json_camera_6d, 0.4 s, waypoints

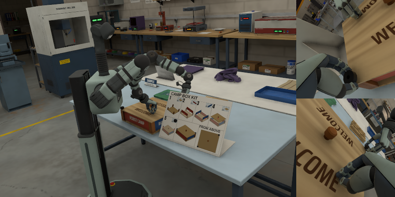R 26 95 1805, 11 93 35, 85 -27 45, 0, tips 9 36 101, 20 39 105, 4 43 105, -9 35 51. L 241 47 1861, 10 93 34, 47 -35 81, 21, tips 13 -22 104, 20 -56 105, 5 -55 104, -8 -36 47. Base. Camera 1613, -10 -93 -34
{"right": {"position": [0.026, 0.095, 1.805], "rotation": [-0.511, -0.247, 0.823, 0.853, -0.265, 0.450], "gripper": 0.000, "thumb": [0.009, 0.036, 0.101], "index": [0.020, 0.039, 0.105], "middle": [0.004, 0.043, 0.105], "ring": [-0.009, 0.035, 0.051]}, "left": {"position": [0.241, 0.047, 1.861], "rotation": [-0.875, -0.080, 0.478, 0.474, -0.346, 0.810], "gripper": 0.021, "thumb": [0.013, -0.022, 0.104], "index": [0.020, -0.056, 0.105], "middle": [0.005, -0.055, 0.104], "ring": [-0.008, -0.036, 0.047]}, "base": [0.000, 0.000, 0.000]}

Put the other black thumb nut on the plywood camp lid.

{"right": {"position": [0.025, 0.098, 1.805], "rotation": [-0.512, -0.246, 0.823, 0.853, -0.260, 0.452], "gripper": 0.000, "thumb": [0.009, 0.036, 0.101], "index": [0.020, 0.039, 0.104], "middle": [0.004, 0.043, 0.106], "ring": [-0.009, 0.035, 0.050]}, "left": {"position": [0.240, 0.048, 1.863], "rotation": [-0.335, -0.292, 0.896, 0.937, -0.205, 0.283], "gripper": 0.006, "thumb": [0.015, -0.046, 0.096], "index": [0.018, -0.041, 0.100], "middle": [0.005, -0.046, 0.101], "ring": [-0.008, -0.035, 0.047]}, "base": [0.000, 0.000, 0.000]}
